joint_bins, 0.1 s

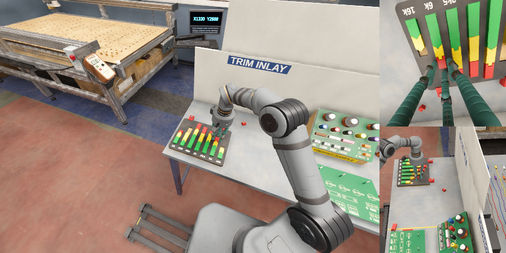R joints 41 -85 46 72 -20 73 -6, 503 215 24, 0 1 -100, -50 87 1, 32. Torso joints 698. Base. Camera 12 196 673, 60 23 -77, 35 -94 0

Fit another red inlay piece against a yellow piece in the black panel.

127 129 126 128 127 131 127 64 128 128 128 128
